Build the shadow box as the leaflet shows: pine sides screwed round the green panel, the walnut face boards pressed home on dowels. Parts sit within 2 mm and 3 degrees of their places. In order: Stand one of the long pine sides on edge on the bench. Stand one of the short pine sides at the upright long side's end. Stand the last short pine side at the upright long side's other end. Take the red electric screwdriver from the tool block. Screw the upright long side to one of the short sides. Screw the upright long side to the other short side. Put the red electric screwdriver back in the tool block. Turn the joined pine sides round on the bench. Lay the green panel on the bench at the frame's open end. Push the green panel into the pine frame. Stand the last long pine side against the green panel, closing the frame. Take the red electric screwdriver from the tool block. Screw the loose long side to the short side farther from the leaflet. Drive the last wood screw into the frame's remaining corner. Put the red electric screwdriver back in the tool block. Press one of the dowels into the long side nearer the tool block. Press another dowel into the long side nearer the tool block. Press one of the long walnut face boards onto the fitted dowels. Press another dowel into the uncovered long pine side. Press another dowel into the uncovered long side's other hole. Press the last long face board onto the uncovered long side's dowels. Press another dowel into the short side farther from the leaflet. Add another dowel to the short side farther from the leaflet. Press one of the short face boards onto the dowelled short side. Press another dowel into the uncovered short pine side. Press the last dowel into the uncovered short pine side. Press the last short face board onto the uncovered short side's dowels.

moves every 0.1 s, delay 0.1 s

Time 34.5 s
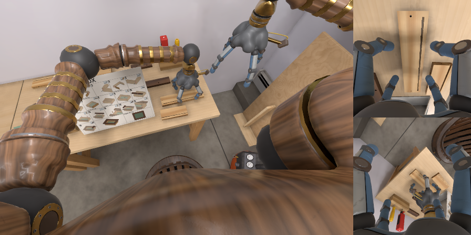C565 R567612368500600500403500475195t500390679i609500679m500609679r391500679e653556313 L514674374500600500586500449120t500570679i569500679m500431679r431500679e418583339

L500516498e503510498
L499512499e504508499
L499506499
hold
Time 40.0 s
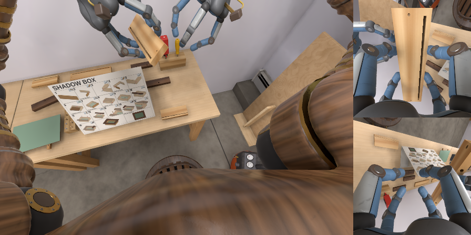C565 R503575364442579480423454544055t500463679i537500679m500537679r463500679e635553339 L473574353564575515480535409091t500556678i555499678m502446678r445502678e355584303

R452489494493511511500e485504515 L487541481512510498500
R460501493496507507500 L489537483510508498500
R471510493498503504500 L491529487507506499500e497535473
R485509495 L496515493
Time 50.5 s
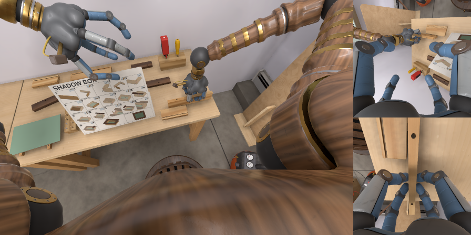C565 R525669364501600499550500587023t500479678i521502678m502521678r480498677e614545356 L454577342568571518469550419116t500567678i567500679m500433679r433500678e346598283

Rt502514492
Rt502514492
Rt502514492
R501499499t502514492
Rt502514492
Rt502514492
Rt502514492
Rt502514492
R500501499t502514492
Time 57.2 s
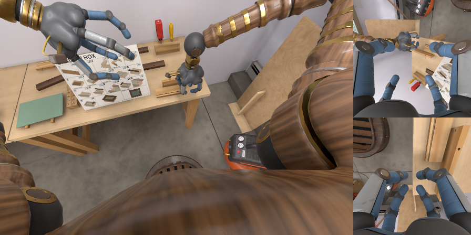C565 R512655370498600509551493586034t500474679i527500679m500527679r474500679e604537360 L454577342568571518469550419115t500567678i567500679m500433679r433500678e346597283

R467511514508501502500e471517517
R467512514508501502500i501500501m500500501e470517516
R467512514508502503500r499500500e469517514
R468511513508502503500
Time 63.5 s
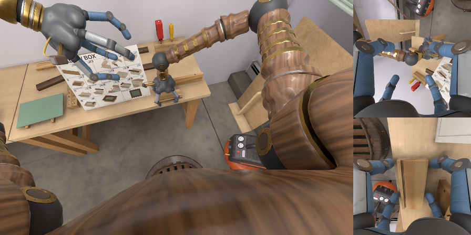C565 R482682374500600500550500586119t500431679i569500679m499569679r431500679e575563372 L454577342568571518469550419115t500567678i567500679m500433679r433500678e346598283

R501501499m501501500
Ri501500500
Rt500503500i497500500m501497500r503500500
Rt500505500i495500500m501495500r505500500
Rt500505500r501500500
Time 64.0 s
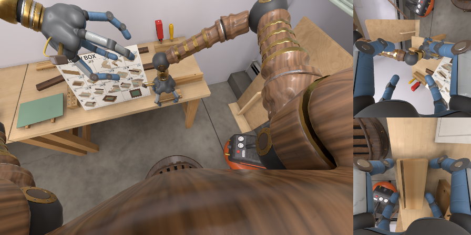C565 R482682374500600501550500586117t500432679i569500679m499569679r431500679e575563372 L454577342568571518469550419115t500567678i567500679m500433679r433500678e346598283

Rt500505500i495500500m500495500
Rt500505500i495500500m500495500
Rt500505500i495500500m500495500
Rt500505500i495500500m500495500
Rt500505500i495500500m500495500
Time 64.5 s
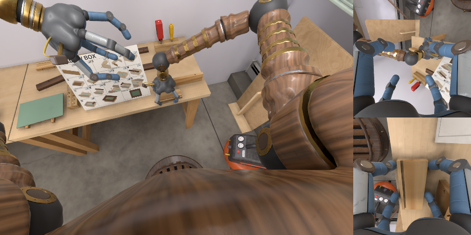C565 R482682374500600500550500586105t500439679i562500679m500563679r431500679e575563372 L454577342568571518469550419115t500567678i567500679m500433679r433500678e346598283

Rt500505500i495500500m500495500
Rt500506500i495500500m500495500
Rt500501500i500500501m500495500
Ri501500500m500495500
Rm500500501
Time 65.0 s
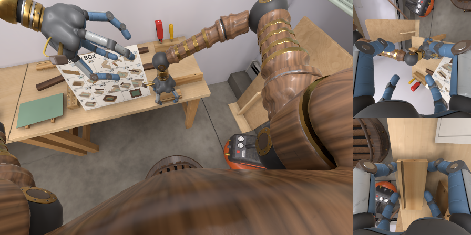C565 R482682374500600500550500587097t500442679i559500679m500559679r431500679e575563372 L454577342568571518469550419115t500567678i567500679m500433679r433500678e346598283

Rt500507499i492500499m500494499r508500499
Rt500513497i484500497m500487497r516500498
Rt500516496i479499495m500480495r522501496
Ri482496496m500486497
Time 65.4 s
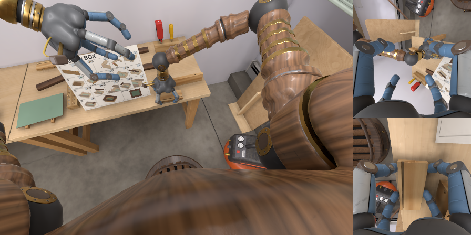C565 R482682373500600500550500586087t500445679i555504678m500552677r436498678e575563372 L454577342568571518469550419115t500567678i567500679m500433679r433500678e346598283

Rt500513496i484491496m498492498r517504497
Rt500512497i484490496m496492498r511506498
Ri484489496m496491498
hold
R501498500i484487496r510507499 Lt500497500i497500500m500503500r503500500
R501486500e500491501 L499500503500501500500t500492500i492500500m500508500r508500500
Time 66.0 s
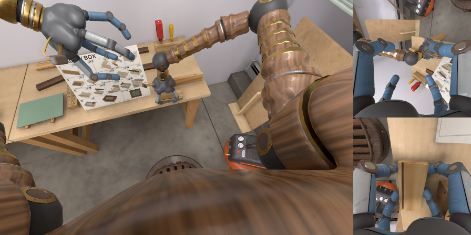C565 R482682374500600500550500587084t500446678i554505678m502550677r441497678e575563372 L454577342568571518469550419115t500567678i567500679m500433679r433500678e346598283

R500472499i484485495m495490497r510507498e502481500 L497502508500502500500t500488500i488500500m500512500r512500500e501502502
R499458498501497502500e508475498 L496503512500504500500t500488500i488500500m500512500r512500500e504503506
R498451497502493504500e512473496 L495503514500504500500t500489500i488500500m500512500r511500500
R497456496503489506500m493491497r509507498e515478495 L495503516500504500500t500489500i488500500m500512500r511500500
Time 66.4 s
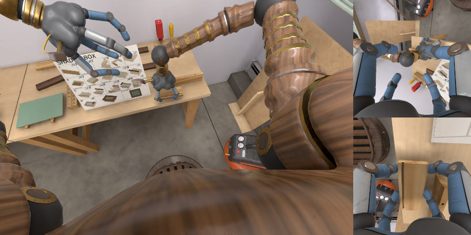C565 R482668373498600501547500588085t500446679i555503678m503550677r442498678e579552371 L452578346569571515466550420089t500554679i555500679m500445679r446500678e347599284

R495466496503486508500e519485494 L494504516500504501500t500489500i489500500m500512500r511500500
R494472496503485509500e521490493 L494504516500504501500t500489500i488500500m500512500r511500500
R493474496503485510500e520494493 L494503516501504500500t500499499i497500499m500503499r502500499
R494475495504485510500e520496493 L494503516501505500500t500494498i491500497m500509497r509500497
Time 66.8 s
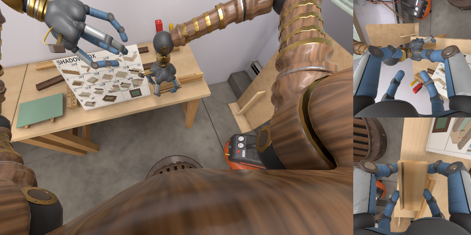C565 R479654372487599504530500595085t500446679i555503678m503550677r442498678e586546368 L449580353570571511461550422064t500541679i542500679m500458679r457500679e349598287

R494476495505485509500m492491498e521496493 L494503516500505500500t500497500i497500500m500503500r504500500
R494476495505485509500e519498493 L494504516500504500500t500498501r502500501
R494476496505485509500e519499493 L494503516500503501500t500502501i502500501m500498501r497500501
R493475496506486509500e518499493 L494503515500504501500t500496499i493500498m500507498r506500498
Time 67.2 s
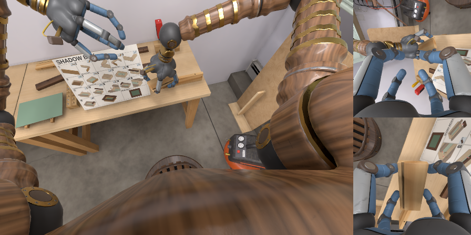C565 R476643370472596506508496600085t500446679i555503678m503550677r441498678e595543365 L446581360571570505456550426055t500537678i537500678m500463678r462500678e351598291

R493476495507486509500e517501493 L494504516501504500500t500499501i500500501m500500501r501500501
R494476495507486509500e519500492 L494504516501504500500t500498499i497500499m500504499r503500499
R493475495507486510500t501513496m491491498r509508498e517503492 L495504515500504501500t500502500i503500501m500497501r498500501
R493475496508486510500e517503492 L496506515500504501500t500501501r499500501
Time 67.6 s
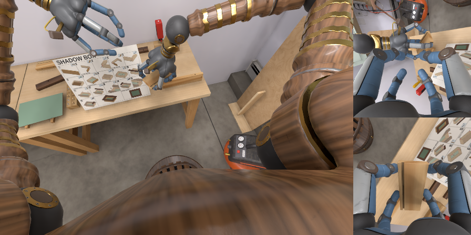C565 R471631369456589508484483597085t500446679i555503678m503550677r441498678e605543360 L443584369571571500450550429051t500536678i535500678m500466678r464500678e354596296

R494476496509486509500 L497507516500504500500t500501501
R494476495509487509500 L499508515500504500500
R493476495509487509500 L501510513500504500500
R493476496509487509500 L505512509501503501500
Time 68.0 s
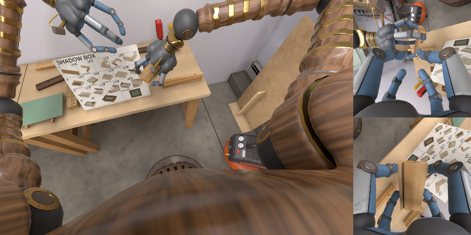C565 R468622367444582509470469590085t500446678i555503678m503551677r441498678e610543357 L441587375571570495446550432055t500537679i537500678m500463679r463500679e356595299

R493477496509487509500e512506494 L508512505
R495480496507489508500t501512496m490491497r509509498e509506495 L510510502500500500500
R496484496505492506500e506506497 L508508499500500500500
R498491497503496504500 L504504499
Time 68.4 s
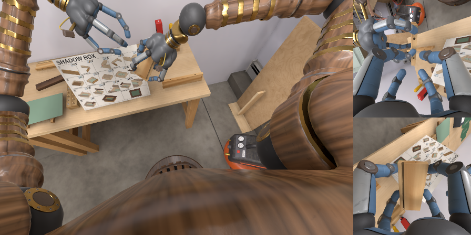C565 R464611366431572507458453577085t500446678i555503678m503551677r441498678e616546354 L445593378570571493444550434055t500537679i537500678m500463679r463500679e359598302

hold
hold
L500499498
hold
hold
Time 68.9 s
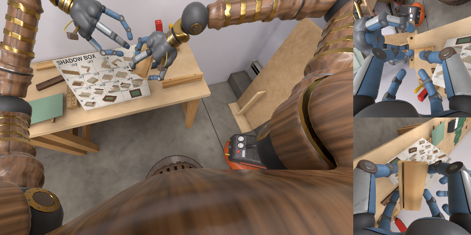C565 R464610366429571507457450576085t500446678i554503678m502551677r441498678e617547354 L445594378570571493444550434055t500537679i537500678m500463679r463500679e360598302

hold
R499500498t501513497m489491497r510510498
hold
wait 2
L507506499499501500500
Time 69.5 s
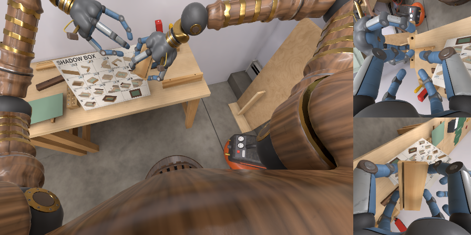C565 R464610366429571507457450576085t500446678i554504678m502551677r441498678e617547354 L445594378570571493444550434055t500537679i537500678m500463679r463500679e359598302

L514513500498502500500
R501499499 L519519500497503501500
L521520499497503501500
L520519498
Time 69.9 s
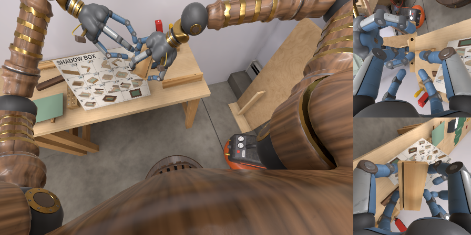C565 R464610366430571507457450576085t500446678i554504678m502551677r441498678e617547354 L450599378570571489441548434055t500537679i537500678m500463679r463500679e363600304

L517516497499500500500e506508502
L513513496
L509509496
L505505497
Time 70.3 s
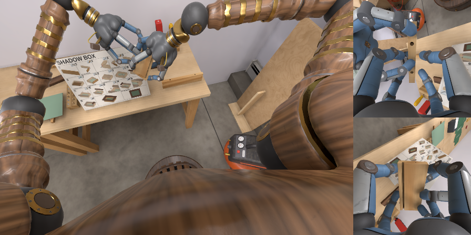C565 R464610365429571507457450576085t500446678i554504678m502551677r441498678e617546354 L458607377569571487440546434055t500537679i537500678m500463679r463500679e366605305

Rt501512497m488491498r510511498
hold
hold
Lt500495500i496500500m500504500r505500500
hold
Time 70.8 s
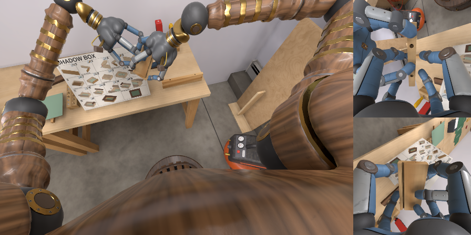C565 R464610366429571507457450576086t500446678i554504678m502551678r440499678e617547354 L459608377569571487440546434055t500537679i537500678m500463679r463500679e366605305

Lt500495500i496500500m500505500r505500500
L500499499t500495500i496500500m500505500r505500500
Lt500495500i496500500m500505500r505500500
Lt500495500i496500500m500505500r505500500
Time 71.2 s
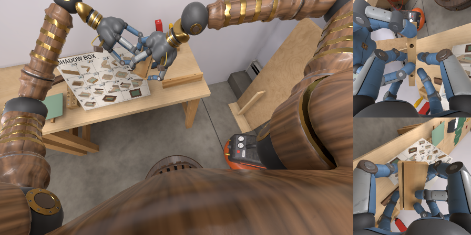C565 R464610366429571507457450576086t500446678i554504678m502551678r440499678e617547354 L459608377569571487440546434041t500530679i532500679m500469679r470500679e366605305

Lt500495500i496500500m500505500r506500500
Lt500495500i496500500m500505500r506500500
Lt500495500i495500500m500505500r506500500
Rt501512497m488490497r511512497 Lt500500499m500501500r506500500
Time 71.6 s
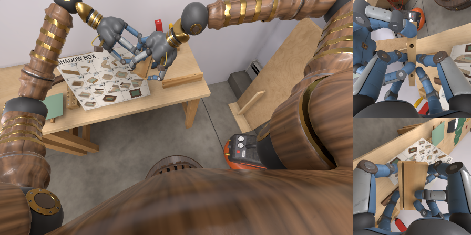C565 R464610366429571507457450576085t500446678i554504678m502551678r440499678e617547354 L459608377569571487440546434031t500524679i527500679m500474679r476500680e366605305

Lt500501499i495500500r501500499
R500499499501499500500 Lt500494497i494501497m499509496r508499496
Lt500488495i488501493m499516492r514499492
Lt500487495i485501492m499518491r518499491
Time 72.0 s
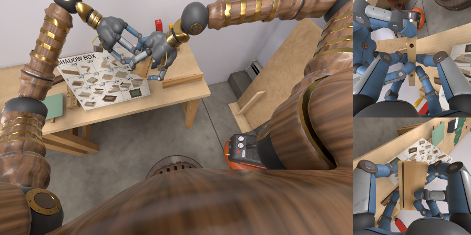C565 R464610366429571507457450575086t500446678i554504678m502551678r440499678e617547354 L459608377569571487440546434029t500523678i525499679m500475679r477501679e366605305

Lt500491496i489502494m498513493r513498493
Lt500490496i488504494m496514493r512496494
Lt500489495i486504493m496516492r513496493
Lt500488493i484505491m496518490r515495491
Lm495518490
R499500498t501506499i492496499m496495499r506504499 Lr514495492
Rt500499500i499500500m500499500r500499500 Li484506492r514494492
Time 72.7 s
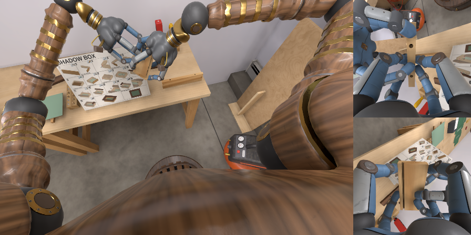C565 R464610366429571506457450575086t500446678i554504678m502551678r440499678e617547354 L459608377569571487440546434023t500520678i523498677m503478678r482502677e366605305

Ri501499500m500501500r499500500
Rt500498500i502498500m499502500r498501500
Rt500498500i502498500m499502500r498501500
Rt500497500i503498500m499503500r497501500 Li484507491m494518491r514493492
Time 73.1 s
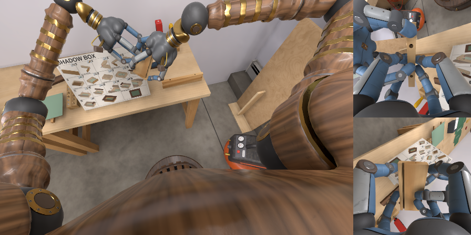C565 R464610365429571506457450575091t500443678i557505678m503554678r438498678e617547354 L459608377569571487440546434023t500520678i523498678m503478678r482502677e366605305

Rt500493500i507497500m498511500r493501500
Rt500492500i508496500
R500499499t500496501i505497501m498507501r497501501 Li484508491m493518490r514492492
Rr501501501
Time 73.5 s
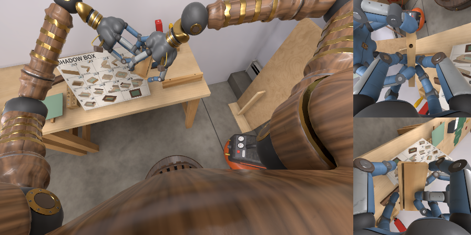C565 R464610365429571506457450575107t500436678i563501678m501563678r433499678e617547354 L459608377569571487440546434023t500520678i523498677m502478678r482502677e366605305

R502497499r503501500
R506493498r503500500 Lt501488494i484509491r514491492
R513486497r502500500
R520479497e517488485
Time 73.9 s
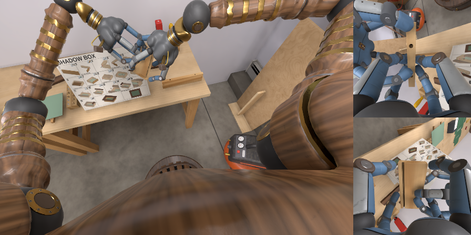C565 R467607365429571507457450575109t500436679i565500679m500564679r435500679e620545351 L459608377569571487440546434023t500520678i523498677m502478678r482502677e366605304

R526473496 Lt501488494i484510491m492518491r513490493
R530470495
R524476497
R511488498 Lt501488494i484511491m492518490r514489492
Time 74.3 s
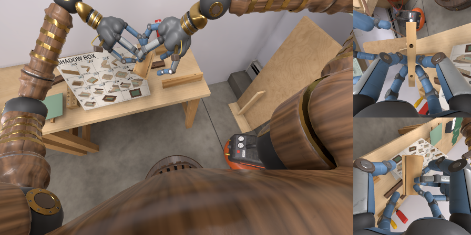C565 R477596364429571507457449575109t500436679i565500679m500564679r436500679e628540343 L459608377569571487440546434023t500521678i523498677m502478678r481502678e366605305

hold
hold
hold
Lt501488493m491518490r514488492
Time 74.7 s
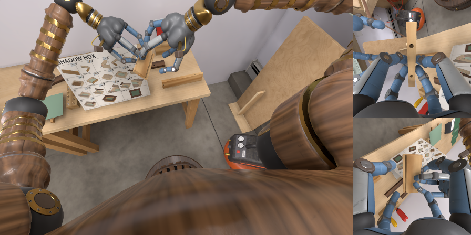C565 R479595364429571506457450575108t500436679i565500679m500564679r436500679e631541341 L459608377569571487440546434023t500521678i523498678m502478678r481502678e366605305

hold
R500499498
hold
hold
L502500507500498504500t501488493m490518489
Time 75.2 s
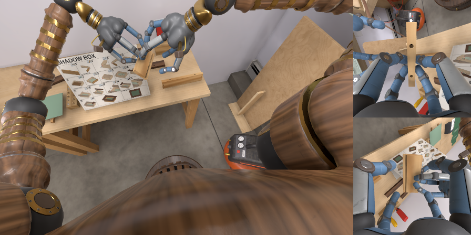C565 R479595364429571507457450575108t500436679i565500679m500564679r436500679e631541341 L459608377569571487440546434023t500521678i523498677m502478678r481502678e366605305

L505501517500496509500t501488493
L508501525500495513500t501488494m489518490
L509502530500493515500t501488494
L510502532500492516500t501488494e518463529
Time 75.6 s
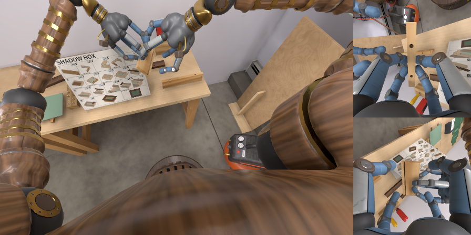C565 R479595364429571507457450575108t500436679i565500679m500564679r436500679e631541341 L462609386559580490438537430023t500521678i522498677m502478678r481502678e371594314

L509502532500492517500t501488494e522462529
L509502532500492517500t501488494e527464528
L509503532501492516500t502488494e530465527
L510503533501492516500t502488494m489518490e535467526
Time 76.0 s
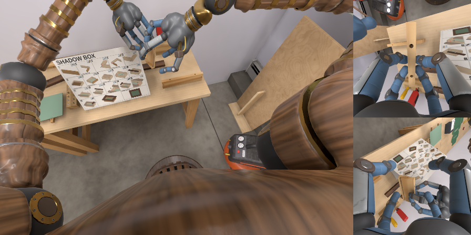C565 R479595364429571507457450575108t500436679i565500679m500564679r436500679e631540341 L465611401538592495439521423023t500521678i523498677m502478678r481502678e382578326

L510503533501492517500t502488493e542470526
L510505533501492517500t502488493
L509510531501492516500t502488493
L507523525501494514500t502488494m488518490
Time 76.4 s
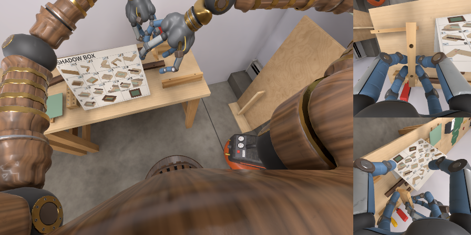C565 R479595364429571507457450575108t500436679i565500679m500564679r436500679e631540341 L469613416515599498445506416023t500520678i522498677m502478678r481502678e401566336

L504537518501495511500t502488494i484512491
L501547509t502488494e518516504
L499550502t502488494
L498550498t502488493
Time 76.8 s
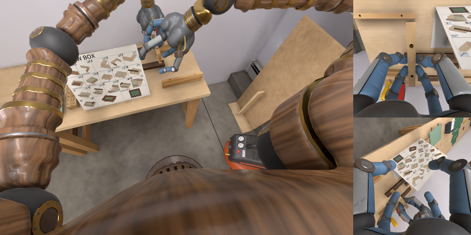C565 R478595364429571507457450575108t500436679i565500679m500564679r436500679e630540341 L470631423502600498450499413023t500521678i522498677m502478678r481502678e409572338

R499499498 L499548497501500500500t502488493
L500544496t502488493e504521498
L501541495t502488494
L500538494t502488494
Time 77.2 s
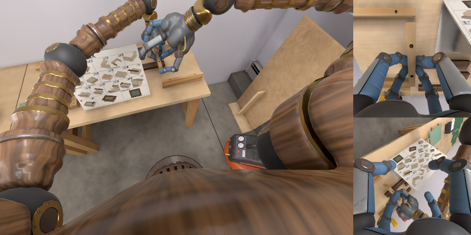C565 R479595364429571507457450575108t500436679i565500679m500564679r436500679e631540341 L471652423502600499450500413023t500521678i522498677m502478678r481502678e410582337

L500537494t502488494
L500530495t502488493
L500522495t502488493
L500511497t502488493
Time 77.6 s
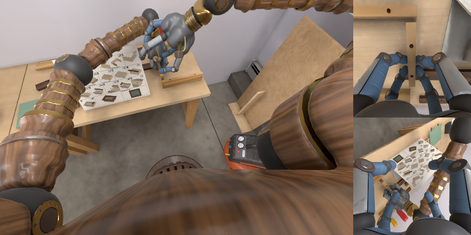C565 R479595364429571506457450575108t500436679i565500679m500564679r436500679e630540341 L471667421502600499450500413023t500521678i522498677m502478678r481502678e410590335

L500503498t502488494
Lt502488494
Lt502488494
Lt502488493
Lt502488493
L499498498t502488493
L498498498t502488494
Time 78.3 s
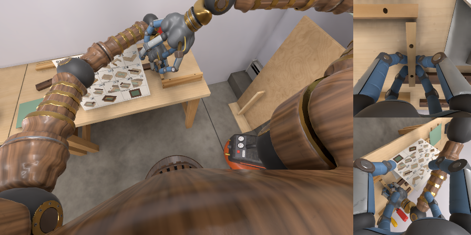C565 R479595364429571506457450575108t500436679i565500679m500564679r436500679e630540341 L471669421502600499450500413023t500521678i522498677m502478678r481502678e410591335

Lt502488494
Lt502488494
L500498499t502487493
Lt502487493
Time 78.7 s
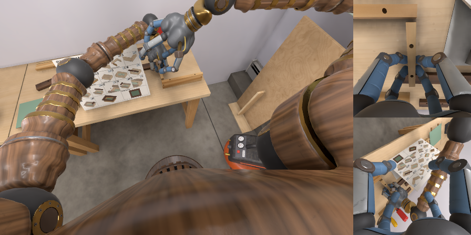C565 R479595364429571506457450575108t500436679i565500679m500564679r436500679e630540341 L471669421502600499450500413023t500521678i522498677m502478678r481502678e410591335

L500499498t502487493
L500502497500500501500t502487493
L500503496500501501500t502487493
L500504496t502487493
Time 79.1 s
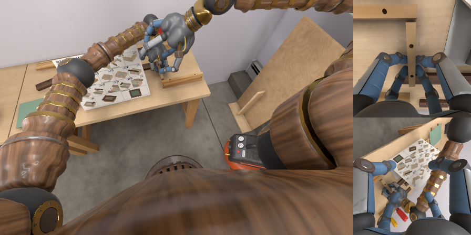C565 R479595364429570506457450575108t500436679i565500679m500564679r436500679e630540341 L471670420501600499449500414023t500521678i522498677m502478678r481502678e411592335

L500504496t502487493
L500503497500500501500t502487493
Lt502487493e505497502
L500500498t502488493
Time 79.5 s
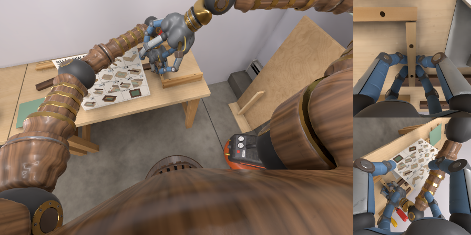C565 R479595364429571506457450575108t500436679i565500679m500564679r436500679e630540341 L471671420500600499449499414023t500520678i522498677m501478678r481502678e411592335

L499500498t502490495i487510493m490515492r512490494
Lt502492496i490509495m491512494r509491495
Lt502490495i488510493m491514492r511490494
Lt501495497i494504497m496507496r506496497
Lt500499500i499500500m500501500r501500500
Lt500501500i501500500m500499500r499500500
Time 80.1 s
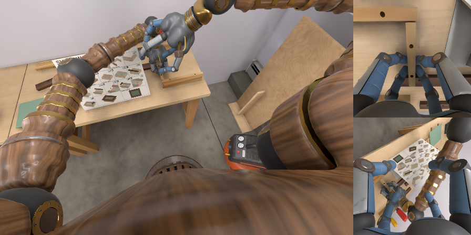C565 R479595364429571507457450575108t500436679i565500679m500564679r436500679e630540341 L471671420500600499449499414024t500521678i523497678m502477678r481502678e411591335

Lt500502500i501501500m499499500r498500500
Lt500503500i502502500m499498500r497499500
Lt500503500i503502500m499498500r497499500
Lt500507500i507502500m498494500r491498500
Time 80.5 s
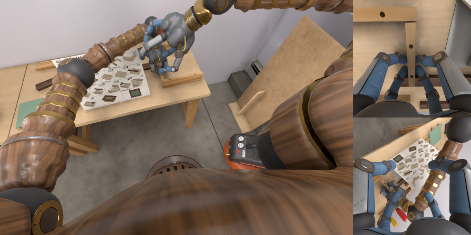C565 R479595364429571506457450575108t500436679i565500679m500564679r436500679e630540341 L471672419500600499449499414030t500524678i525497678m502475679r478503678e411591335

Li508502500
Li505502501
Li501501501m499499500r498499501
Li498500501r499499501
